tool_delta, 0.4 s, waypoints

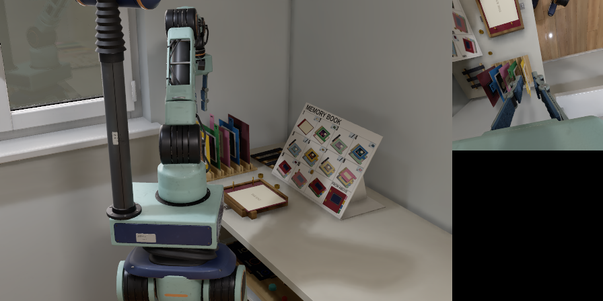R -103 663 2072, 3 100 1, -87 3 -50, 26. Base. Camera 954, 0 37 93, 100 1 0

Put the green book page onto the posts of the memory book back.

R503448530501499500500
